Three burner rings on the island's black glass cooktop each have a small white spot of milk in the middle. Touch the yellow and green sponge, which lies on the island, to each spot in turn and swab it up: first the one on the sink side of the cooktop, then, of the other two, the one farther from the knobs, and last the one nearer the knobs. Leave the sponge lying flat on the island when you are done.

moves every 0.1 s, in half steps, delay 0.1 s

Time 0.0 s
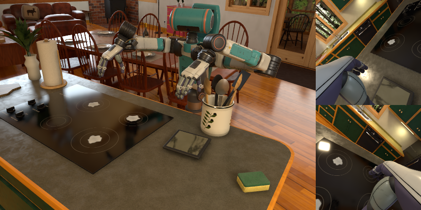C526 R444603554500600500417500445093t515490622i521603619m504605623r487605619l472601598e454587644 L532603495500600500583500555093t515510622i521397619m504395623r487394619l472398598e625586532

hold
R502494501 L502494501
R502480501e507506490 L502480501e504474504
R502462501e513502484 L502464501e507448508
R504452502e514490485 L501452503e508434511
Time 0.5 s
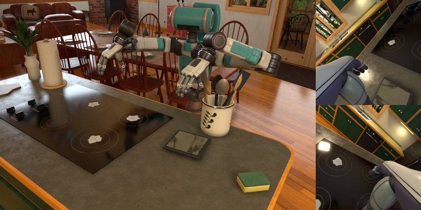C526 R444598554500600500417500444093t515490622i521603619m504605623r487605619l472601598e456587642 L532599495500600500583500555093t515510622i521397619m504395623r487394619l472398598e625580533

R501454503e513484487 L501454503e506438510
R499464502e511482492 L500462500e505450507
R500468500e510482494 L500466500e504456504
R500464500e511480492 L500466500e504456504
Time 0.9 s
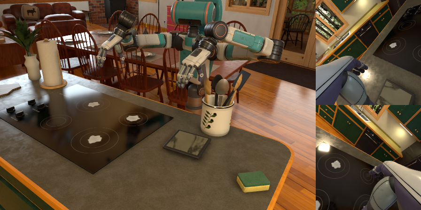C526 R444589554500600500417500444093t515490622i521603619m504605623r487605619l472601598e458583640 L532590495500600500583500555093t515510622i521397619m504395623r487394619l472398598e626568535

R500464500e510478494 L500464500e504456504
R500466500e510480494 L500466500e503456504
R500466500e511482492 L500466500e503456504
R500468500e513486491 L500468500e503458504
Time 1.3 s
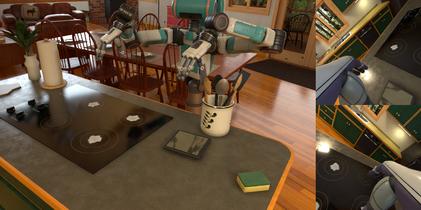C526 R444582554500600500417500444093t515490622i521603619m504605623r487605619l472601598e461578638 L532582495500600500583500555093t515510622i521397619m504395623r487394619l472398598e626557536

R500478500e513492491 L499476502e504466502
Re511504492 Le503482499
hold
hold
